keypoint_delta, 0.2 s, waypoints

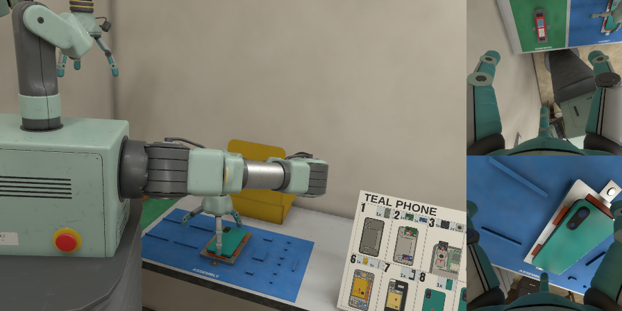R -13 642 1069, -4 100 1, 94 4 -35, 142, tips 0 -103 132, 89 52 133, -89 52 133. L -398 171 1110, 0 100 0, 100 0 7, 142, tips 0 82 147, 71 -41 147, -71 -41 147. Base. Camera 666, 2 33 94, 100 -7 0

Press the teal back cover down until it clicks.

R500496501501499499500499498t500500500i501500499m500500500 L500500500500500500500500500 B500500500
